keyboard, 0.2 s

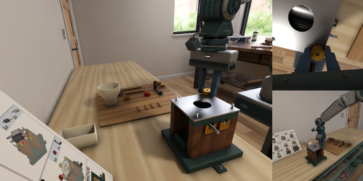R 206 186 413, 0 100 0, -60 0 80, 27. Base. Camera 342, -2 39 92, 100 6 0

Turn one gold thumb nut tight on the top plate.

> q9 z10
